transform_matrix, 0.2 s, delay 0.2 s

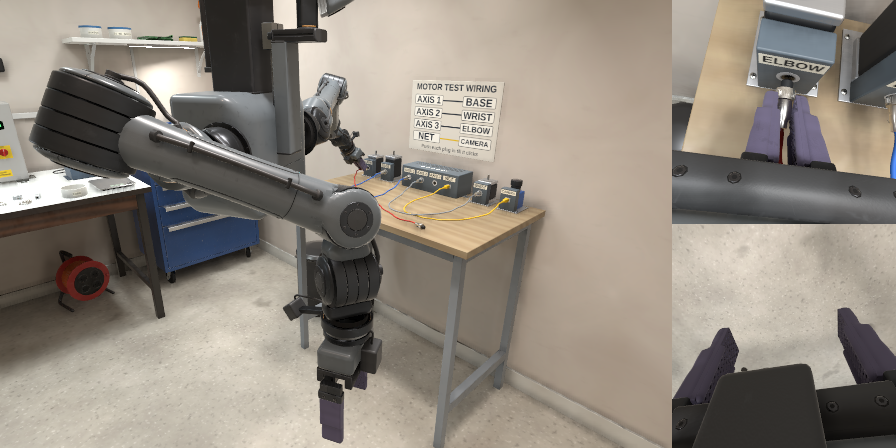R 402 -418 41, 0 0 -100, 0 -100 0, 94. L -24 964 55, 31 62 -73, 90 -44 1, 14. Base. Camera 560 -856 497, -34 87 -36, 93 37 0
right matrix: 1.000 0.000 0.000 0.402 0.000 -1.000 0.000 -0.418 0.000 0.000 -1.000 0.041; gripper: 0.094
left matrix: 0.315 0.899 0.305 -0.024 0.653 -0.439 0.617 0.964 0.689 0.005 -0.725 0.055; gripper: 0.014
base: 0.000 0.000 0.000

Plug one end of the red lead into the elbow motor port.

left matrix: 0.314 0.899 0.306 -0.018 0.648 -0.438 0.623 0.976 0.694 0.002 -0.720 0.057; gripper: 0.000
